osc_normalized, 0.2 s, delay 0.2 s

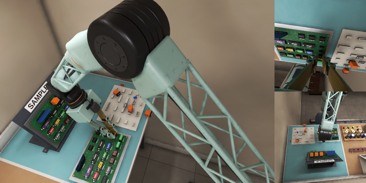R 652 -224 56, -50 -1 -86, 1 -100 0, 18. Camera 388 162 907, 20 -60 -77, -95 -31 -1

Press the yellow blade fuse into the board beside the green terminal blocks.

[0.002, -0.006, -0.022, 0.000, 0.000, 0.000, 0.90]
